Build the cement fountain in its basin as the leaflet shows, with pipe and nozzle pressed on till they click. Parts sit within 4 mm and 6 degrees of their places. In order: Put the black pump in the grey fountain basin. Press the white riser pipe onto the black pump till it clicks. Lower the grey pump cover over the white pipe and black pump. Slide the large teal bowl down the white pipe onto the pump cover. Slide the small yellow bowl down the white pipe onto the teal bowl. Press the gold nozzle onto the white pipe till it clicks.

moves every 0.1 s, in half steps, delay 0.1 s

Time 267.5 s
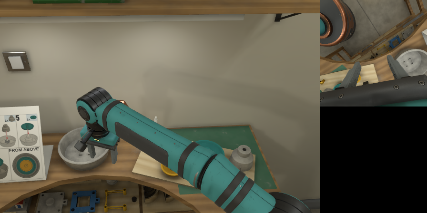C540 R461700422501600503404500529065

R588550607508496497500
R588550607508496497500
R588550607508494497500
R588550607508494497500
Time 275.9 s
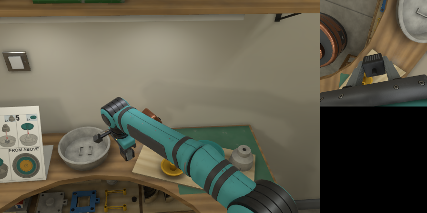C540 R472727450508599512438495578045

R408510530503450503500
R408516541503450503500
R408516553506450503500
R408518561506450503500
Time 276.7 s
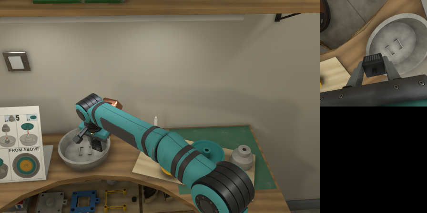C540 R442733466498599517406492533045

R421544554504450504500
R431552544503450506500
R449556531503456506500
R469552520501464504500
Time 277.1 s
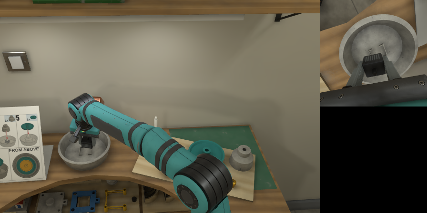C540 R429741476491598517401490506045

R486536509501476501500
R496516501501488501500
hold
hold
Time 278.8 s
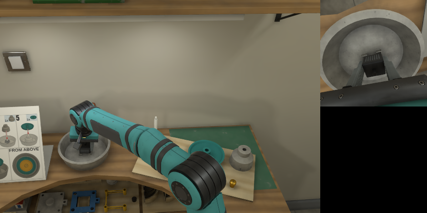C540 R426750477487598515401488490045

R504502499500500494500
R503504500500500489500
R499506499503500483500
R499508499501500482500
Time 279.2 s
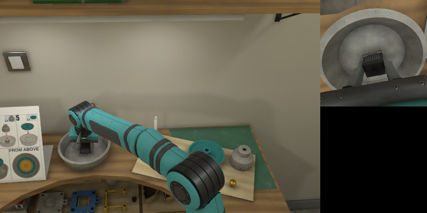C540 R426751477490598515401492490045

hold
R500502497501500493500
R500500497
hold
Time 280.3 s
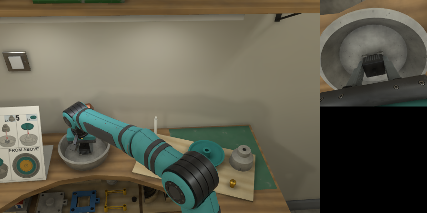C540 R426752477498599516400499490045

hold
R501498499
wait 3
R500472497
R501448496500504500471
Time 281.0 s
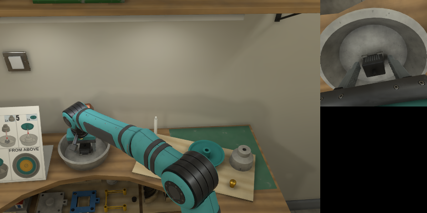C540 R426752477498599516400499490069

R507418493499516501500
R514404489497530500500
R530398482497542500500
R542398474497548500500
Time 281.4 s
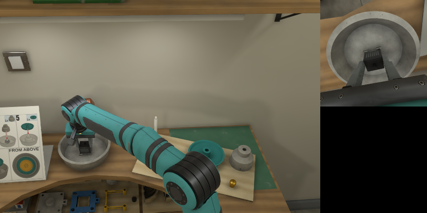C540 R427743477499599515400499497045

R558406467496550501492
R571414463494548500500
R582426463494548500500
R589434464494548500500
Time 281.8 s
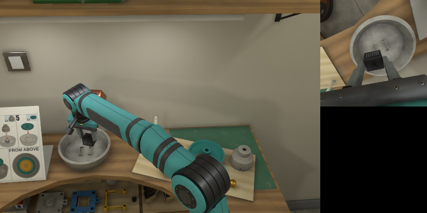C540 R434728472502599513403499524045

R595444470496550501500
R598452479496550501500
R600460493496550501500
R599466505496548501500
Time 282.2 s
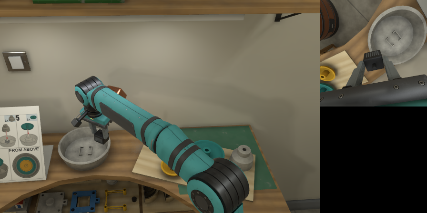C540 R449719467504599509413499550045

R599470522496548501500
R601472535496548501500
R601476552497548503500
R598476563497548503500
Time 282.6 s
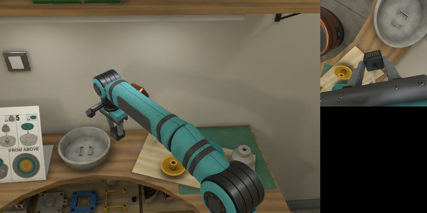C540 R465714470504600506430499571045

R596478573497550503500
R596476579497550503500
R598480580497550503500
R598484578499548504500
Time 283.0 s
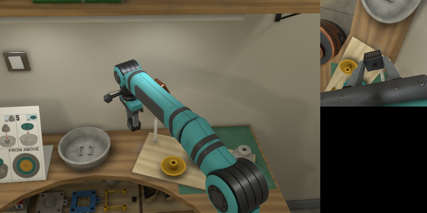C540 R480711481503600502452500588045

R595496572499548504500
R589510561499548504500
R569526544499542504500
R545534525500532503500
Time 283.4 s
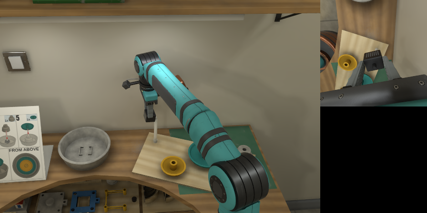C540 R496710493501600500477500597045

R523536511500520503500
hold
hold
hold
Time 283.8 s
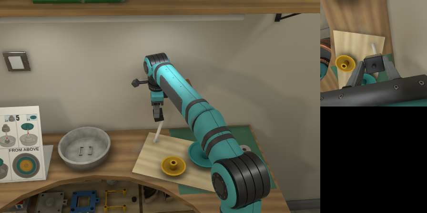C540 R502714496500600501492499600045

R501494496500500500500
hold
R500496497
hold
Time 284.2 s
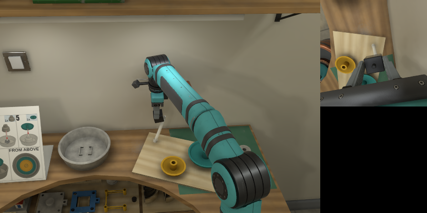C540 R502715496500600500492500600045

R499498496
R496498496
R490498493
R484496493
R480496492
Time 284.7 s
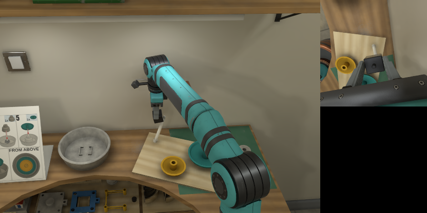C540 R501715496500600500492500600045

R476494490
R475494489
R475494489
R475496489
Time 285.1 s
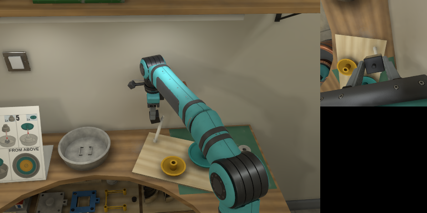C540 R497715495500600500492500600045

R479498490
R483498492
R487494493
R491488494
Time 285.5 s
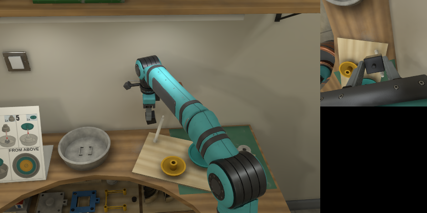C540 R493715494500600500492500600045

R490480496
R487472496
R487474496
R490480496
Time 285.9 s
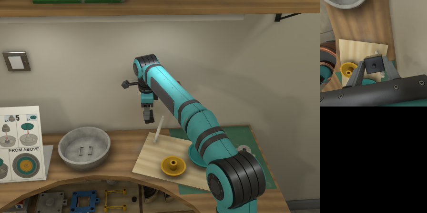C540 R491713493500600500492500600045

hold
hold
hold
hold
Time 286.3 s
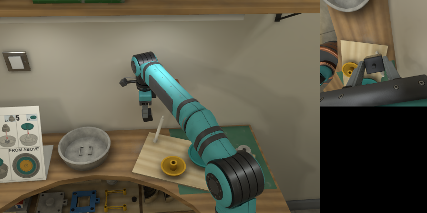C540 R490711493500600500492500600045

R489508480500500503500
R476522459500500506500
R460538427499500510500
R454548404499500513500
R449558393496500516500
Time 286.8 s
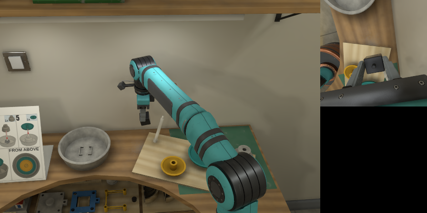C540 R487715489497600500492500600045

R447568397497500517500
R442584425496500518500
R440600458497500520500
R448612490494500520500
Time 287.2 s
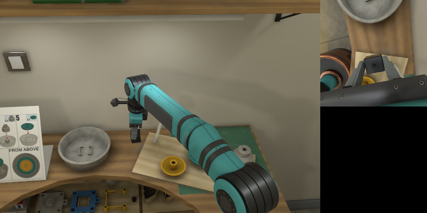C540 R478725473489599499492500600045

R459616510496500518500
R477598514497500514500
R489574509499500510500
R499546501
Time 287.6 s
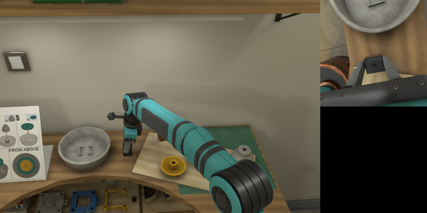C540 R470744473479598496492502600045

R501530499
R501518499
R500512500
hold
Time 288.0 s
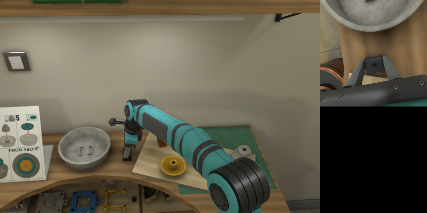C540 R470751473476597496492502600045

R500502497500500500525
hold
hold
hold
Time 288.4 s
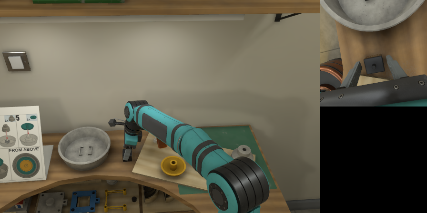C540 R470752473477597496492502600070

hold
R501496499
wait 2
R503500497503500489500
R504504499504500476500
R504508499506500466500
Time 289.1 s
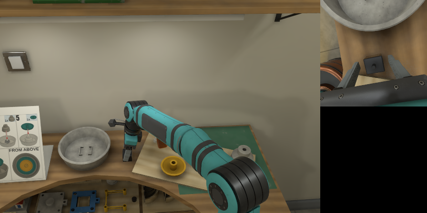C540 R470752473479598496492502600070

R506510500506500460500
R504510499506500460500
R506510500506502460500
R506510500507502462500
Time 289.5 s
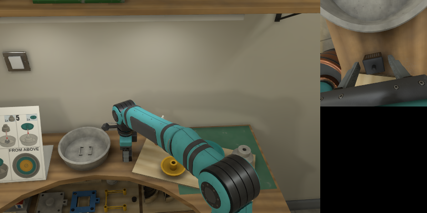C540 R471754474500600499492501600070

R506506500506500463500
R504502499504500473500
hold
R503498497
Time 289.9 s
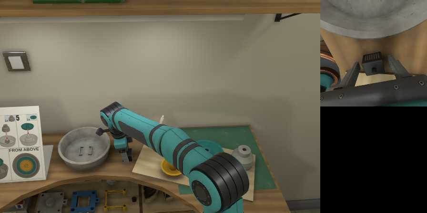C540 R471756474519598501493500600070

R501496496501500499500
hold
R500498497500500500460
R501498499500500500460
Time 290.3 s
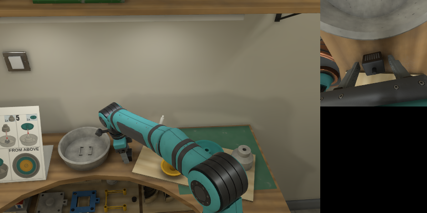C540 R471756474520598502493500600070

R501498499500500500460
R501496499500500500460
R501496499500500500490
R501496499500500500490
R501496499500500500490
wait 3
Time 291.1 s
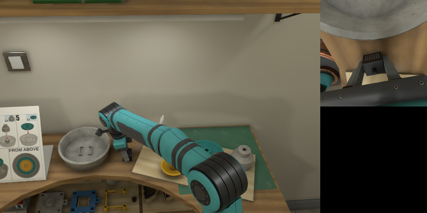C540 R471756474520598501493500600045

hold
R501474496503490500500
R500452494503480500500
R500426486503468500500
R497416477503460500500
R494412466504454499500
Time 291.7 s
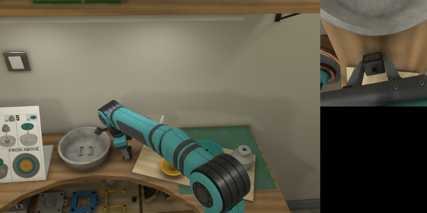C540 R471750473520598504485499599045

R490412456504450499500
R484412448504450499500
R476416445504450499500
R465422448504450501500
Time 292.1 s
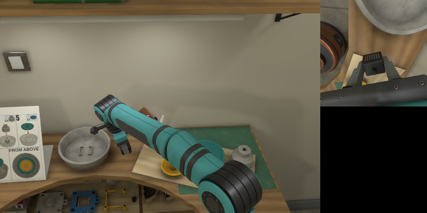C540 R470737467519598511459498591045

R452430455504448501500
R438446466504448501500
R426462478504450501500
R418482492504450501500
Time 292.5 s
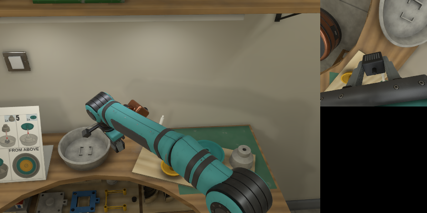C540 R462726460515597518435496576045

R414498507504450501500
R412512523503450503500
R411522536504450504500
R414528547504450504500
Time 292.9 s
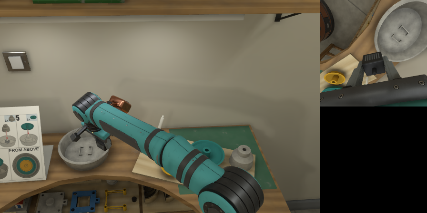C540 R449724461509597523417495555045

R418536554504450504500
R424546560504448504500
R431556558504448504500
R444564551504450504500
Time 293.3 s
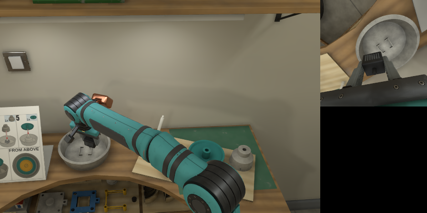C540 R435730469500597526405493529045

R456570541503452506500
R472568528503456506500
R483558517501462504500
R493538507503476503500
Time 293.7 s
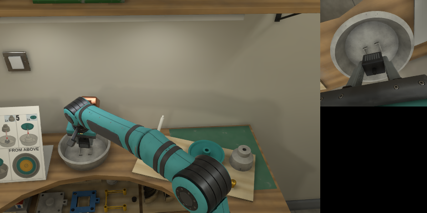C540 R427741477491596526400490502045

R499518501501488501500
hold
hold
R501496499
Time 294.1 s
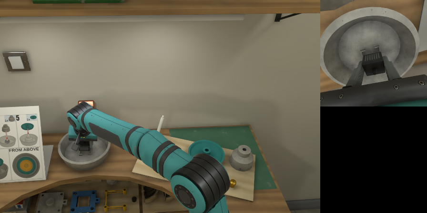C540 R426747478487596526401489491045

hold
R501500499
R501506499499500501500
R504510499
R503512497
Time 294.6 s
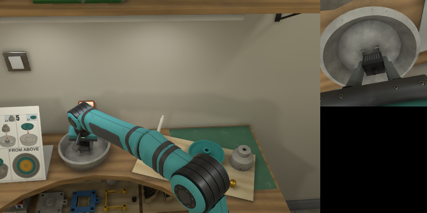C540 R426747478487596525401489491045

R503510497499500501500
hold
R500502497
R501500496
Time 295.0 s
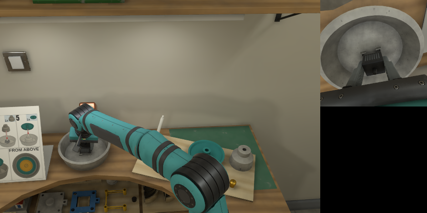C540 R426749478487596524401488491045

R501500493
R503500494
R503500497
R504500499
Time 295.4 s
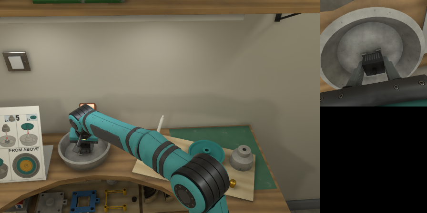C540 R426750478486596524401488491045

R504502499499500496500
R503502500501500490500
R500504500501500484500
R499508499503500483500
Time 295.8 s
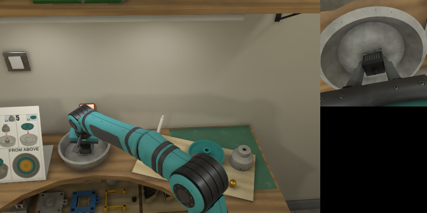C540 R427751478489596524401491491045

R499506499501500484500
hold
hold
R500498497501500499500
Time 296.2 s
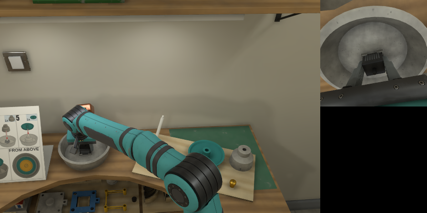C540 R426752478497597525400499491045

hold
hold
R500498497500500500524
hold
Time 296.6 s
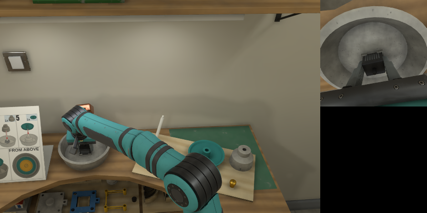C540 R426752478498597525400500491045

hold
hold
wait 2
R501470499
R501440496499504501500
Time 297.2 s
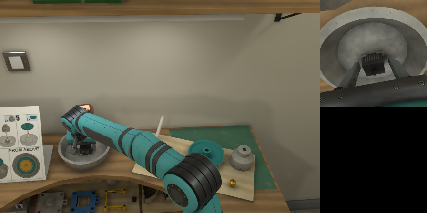C540 R426752478498597525400500491069

R506404491496516501500
R510382484492530500500
R518372476489542500500
R527370467486548500471
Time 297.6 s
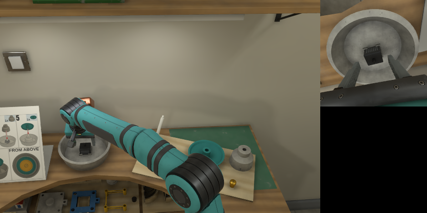C540 R427741477499597523400499498069

R542372460484550501500
R556376455484550501500
R572384456486550503500
R588396460487550504500
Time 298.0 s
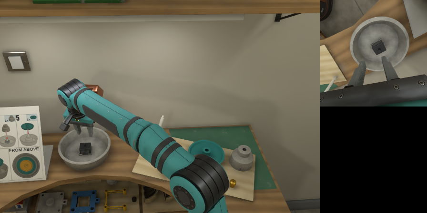C540 R432721472503599515403499525040

R602414471486550506500
R613432483486548506500
R619452497486548506500
R624468511487548507500
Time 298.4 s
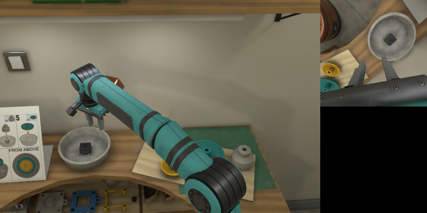C540 R447706467503600507414499551040

R626482529489550509500
R626492544490550510500
R625502559490550510500
R622508570490548510500
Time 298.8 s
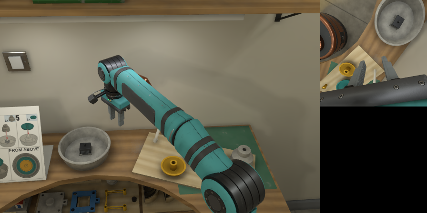C540 R467702470498600500431499572040

R620508580492548511500
R619508585492548511500
R619510587494548511500
R618514586496548513500
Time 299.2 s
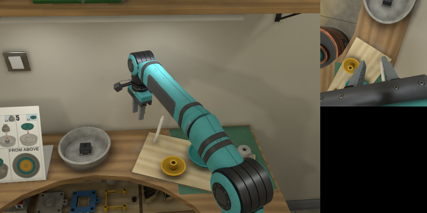C540 R486704482491600496453500588040

R615526577496548513500
R605540565496548513500
R579550545497540511500
R550550527500532508500
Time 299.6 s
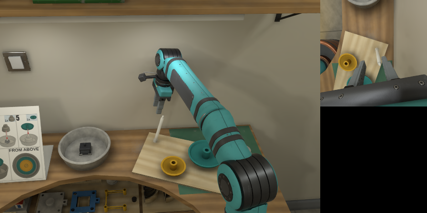C540 R504708495483598496478500598040

R524534510
hold
hold
hold
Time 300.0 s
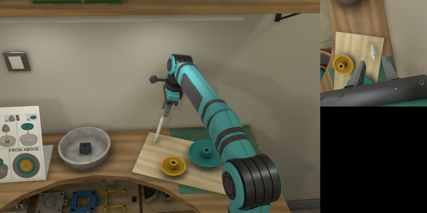C540 R511715498478598499492500600040

R501498499
hold
R499506499
R494522497
R489544494
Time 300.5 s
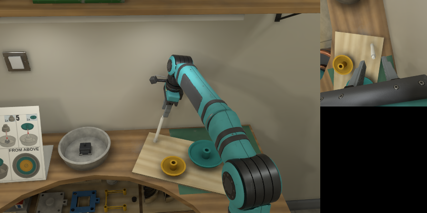C540 R511715499479598499492500600040

R484566496
R483574494
R484572496
R487556496
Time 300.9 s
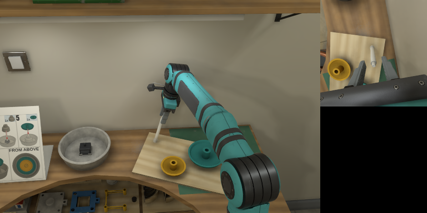C540 R508726498479598499492500600040

R493538496
R497522497
hold
hold
